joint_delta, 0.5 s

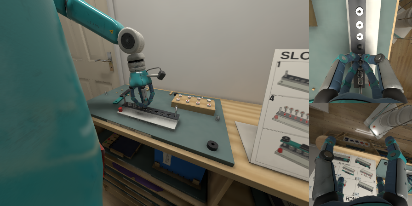R joints 127 60 -104 112 -54 76 155, 383 -168 317, 0 0 -100, 0 100 0, 126, tips 0 -73 123, 72 0 123, 0 72 123, -72 0 123. L joints 42 100 -66 132 -96 54 -61, 304 394 74, 8 -13 -99, -27 -96 11, 10, tips 0 13 123, 12 0 122, 0 -11 122, -12 0 122. Torso joints 486. Base. Head 55 28. Camera 128 75 268, 51 72 -47, 82 -57 0

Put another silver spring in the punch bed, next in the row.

L493486496489487501507490t500494497i494501497m500509495r507501496 B500500500 E499500
